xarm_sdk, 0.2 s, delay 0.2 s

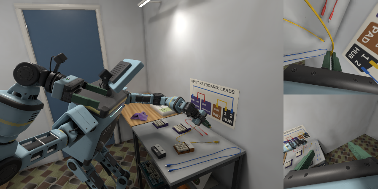R 345 -410 592, 86 29 -42, 33 -94 1, 110. L 755 277 143, 68 19 -71, 52 56 64, 6. Base. Camera 622 -805 738, -30 90 -31, 95 30 -7
right.set_servo_cartesian([345.0, -409.9, 591.6, 178.3, -65.3, 20.8])
right.set_gripper_position(850)
left.set_servo_cartesian([754.7, 276.9, 142.9, 138.0, 16.4, 122.7])
left.set_gripper_position(50)
base.move(0.0, 0.0, 0.0)

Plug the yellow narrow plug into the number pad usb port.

right.set_servo_cartesian([345.0, -410.1, 591.6, 178.3, -65.3, 20.7])
left.set_servo_cartesian([710.2, 242.3, 144.8, 136.9, -11.3, 98.7])
left.set_gripper_position(2)
